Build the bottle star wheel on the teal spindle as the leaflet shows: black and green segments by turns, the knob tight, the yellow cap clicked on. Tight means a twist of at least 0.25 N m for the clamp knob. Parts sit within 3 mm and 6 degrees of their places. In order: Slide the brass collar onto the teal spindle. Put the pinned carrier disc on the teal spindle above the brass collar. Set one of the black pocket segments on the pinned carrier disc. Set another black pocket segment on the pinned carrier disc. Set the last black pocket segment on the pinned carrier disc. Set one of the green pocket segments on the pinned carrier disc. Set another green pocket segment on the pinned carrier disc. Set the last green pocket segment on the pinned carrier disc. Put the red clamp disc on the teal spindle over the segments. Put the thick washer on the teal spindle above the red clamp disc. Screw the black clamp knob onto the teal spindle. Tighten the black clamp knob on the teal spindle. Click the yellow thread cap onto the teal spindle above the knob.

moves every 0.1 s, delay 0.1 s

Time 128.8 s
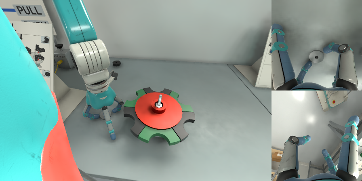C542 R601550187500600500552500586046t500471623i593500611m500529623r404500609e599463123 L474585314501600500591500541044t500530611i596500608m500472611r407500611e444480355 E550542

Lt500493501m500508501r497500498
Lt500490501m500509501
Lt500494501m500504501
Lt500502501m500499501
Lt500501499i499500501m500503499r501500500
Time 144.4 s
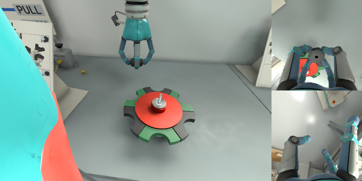C542 R601549187500600500552500586046t500471623i593500611m500529623r404500609e599463123 L500548340500600501497499600037t500524623i525500623m500474623r475500623e446450354 E550542

L522495451500498500500e542501497
L521498453499498500500e542504495
L519499457499498500500e540506493
L515498467e533505492
L509499478500499499500
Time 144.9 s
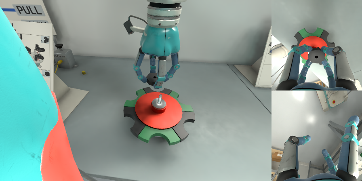C542 R601550187500600500552500586046t500471623i593500611m500529623r404500609e599463123 L513546312500600500492500600037t500524623i525500623m500474623r475500623e468452351 E550542

L504499489
hold
hold
hold
L499505499
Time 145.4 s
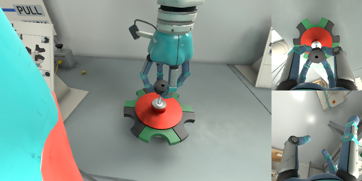C542 R601550187500600500552500586046t500471623i593500611m500529623r404500609e599463123 L516546306500600500492500600037t500524623i525500623m500474623r475500623e474453350 E550542

L499510499m499523490
L499510500
L499507500
L499509500
L499513499m499523490
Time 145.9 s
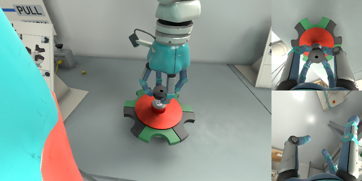C542 R601550187500600500552500586046t500471623i593500611m500529623r404500609e599463123 L516551306500600500492500600037t500524623i525500623m500474623r475500623e475456350 E550542

L500513499m499523490
L500509500m499523490
L499504500m499523490
Lm499523489
L499500500t500482492i477500489m499525488r525500488
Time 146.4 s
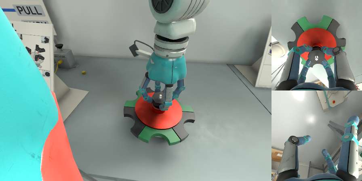C542 R601550187500600500552500586046t500471623i593500611m500529623r404500609e599463123 L516556306501600500492500600037t500524623i525500623m500474623r475500623e476461350 E550542

Lt500481491i475500487m499528486r527500486
L499500500500503500500m499528486
L499500500500521500500m499528486e507494496
L499500500500541501500m498528486
L499500500500551501500m498528486
L499500500500553500500m498528486e507491496
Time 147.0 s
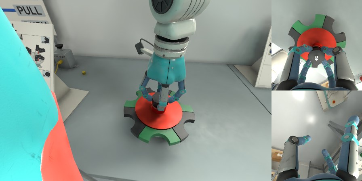C542 R601550187500600500552500586046t500471623i593500611m500529623r404500609e599464123 L516557306500600500522500597036t500524623i525500622m500474623r475500623e478459349 E550542

L499500500500552500500m498528486
L499500500500552500500m498528486e509490494
L499499500500552500500m498528486
L498499500500553500500m498528486
L498500500501552500500m498528486e510490493
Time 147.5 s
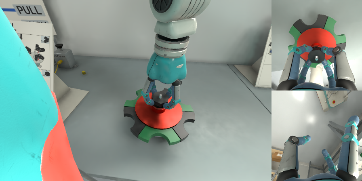C542 R601550187500600500552500586046t500471623i593500611m500529623r404500609e599463123 L516556306500600500594500535036t500524623i525500622m500474623r475500623e482453346 E550542

L498499500501552500500m498528486
L498499500500552501500m498528486
L498500501500552501500t500480491m498528486
L498499501500552500500m498528486e502497498
L498499501501552500500m498528486
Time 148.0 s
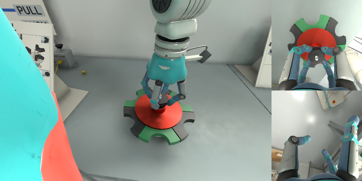C542 R601550187500600500552500586046t500471623i593500611m500529623r404500609e599463123 L516557306500600500581500441036t500524623i525500622m500474623r475500623e486448343 E550542

L498500501501552500500m498528486e500502500
L499499501500552501500m498527486
L499499501500552501500t500481491m498527486e500501500
L499499501501552500500m498527487
L499499502500552500500m498527487e500499500
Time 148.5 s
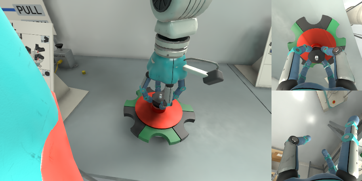C542 R601549187500600500552500586046t500471623i593500611m500529623r404500609e599463123 L516556305500600500506500400036t500524623i525500622m500474623r475500623e487447342 E550542

L499499502500552500500m498527486e498502502
L499499502501552500500m498527487e499502501
L499499501501552500500m498527486e499503501
L500499501501552500500m498527486
L500499501500552500500m498527486e499501501
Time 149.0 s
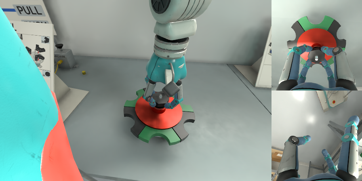C542 R601550187500600500552500586046t500471623i593500611m500529623r404500609e599463123 L515557306500600500415500448036t500524623i525500622m500474623r475500623e486448343 E550542

L500499501500552500500m498527486
L500499501500552500500m498528486
L500499501501553500500m498528486
L500499501501549500500m498528486
L500499501500530500500m498528486
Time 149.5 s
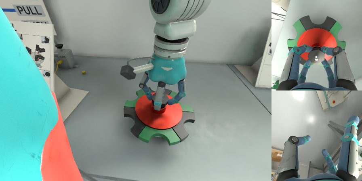C542 R601550187500600500552500586046t500471623i593500611m500529623r404500609e599463123 L515557306500600500409500542036t500524623i525500622m500474623r475500623e489446341 E550542

L500499501500511500500m497528486
Lm497528486
Lm497528486
Lt500485494i480500491m498521491r521500491
Lt500495498i493500498m499508498r507500498
Lt500501500i501500500m500499500r499500500
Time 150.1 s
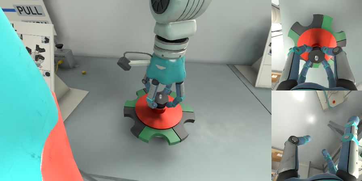C542 R601550187500600500552500586046t500471623i593500611m500529623r404500609e599464123 L515557306500600500424500565037t500524623i525500623m500474623r475500623e490444339 E550542

Lt500502500i502500500m500498500r498500500
Lt500503500i503500500m500497500r497500500
Lt500504500i503500500m500497500r496500500
Lt500506500i506500500m500495500r495500500
Lm500497500
Li502500500
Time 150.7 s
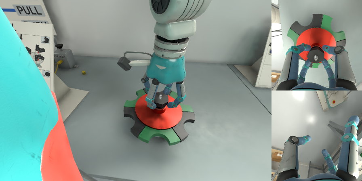C542 R601550187500600500552500586046t500471623i593500611m500529623r404500609e599463123 L515557306500600500424500565047t500530623i530500623m500469624r470500623e490444339 E550542

hold
L499499499500496500500
L499499499500478500500
L500499499500458500500
L500498500500449500500
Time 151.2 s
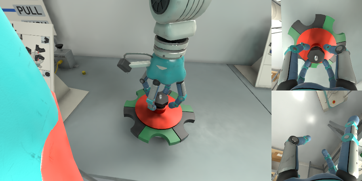C542 R601550187500600500552500586046t500471623i593500611m500529623r404500609e599463123 L515557306500600500415500553052t500533623i533500623m500468624r468500623e489445340 E550542

L499498500500447500500e490511508
L499499499500447500500
L500499499500447499500
L500499500500447499500e492511506
L499499500500447500500
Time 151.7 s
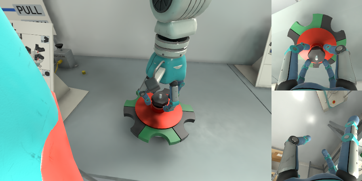C542 R601549187500600500552500586046t500471623i593500611m500529623r404500609e599463123 L516556306500600500409500459052t500533623i533500623m500468624r468500623e483451345 E550542

L500499500500447500500
L500499499500447500500e492510506
L499499500501447500500
L499498500501447500500
L499499499500447499500e493510504
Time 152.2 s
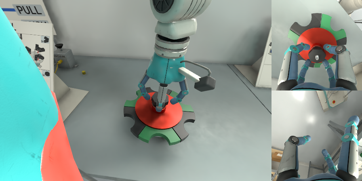C542 R601549187500600500552500586046t500471623i593500611m500529623r404500609e599463123 L516557306500600500486500401052t500533623i533500623m500468624r468500623e479457348 E550542

L500499499500447499500
L500499500500448500500
L500499500500447500500e494509503
L499499499500447499500
L499498499500447499500
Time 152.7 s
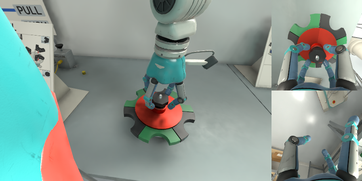C542 R601550187500600500552500586046t500471623i593500611m500529623r404500609e599464123 L516557306500600500569500427052t500533623i533500623m500468624r468500623e475462350 E550542

L500498500500447500500e495509502
L500499500500447500500
L500499499500447500500
L499499499500447500500
L499499500501447500500e496509501
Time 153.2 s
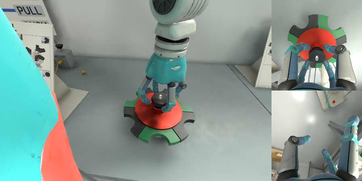C542 R601550187500600500552500586046t500471623i593500611m500529623r404500609e599464123 L516557306500600500596500529052t500533623i533500623m500468624r468500623e471468352 E550542

L499499500501447500500
L500499499500448500500
L500499499500447500500t500495500i496500500m500505500r504500500e494509502
L499499500500447500500i495500500m500506500r505500500
L499498499500451500500t500495500m500506500r505500500
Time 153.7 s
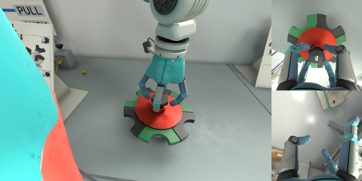C542 R601550187500600500552500586046t500471623i593500611m500529623r404500609e599464123 L516557306500600500528500596050t500532623i532500623m500468624r468500623e469474352 E550542

L500499499501470500500t500496500i495500500r505500500
L500499500501495500500t500495498i494500498m500508497r507500498
L500499500500522500500t500491496i488500495m500514494r513500495e503494500
L500499500499542500500t500491496i488500495m500515494r513500495
L500498500500551500500t500492497i489500496m500513495e505489500
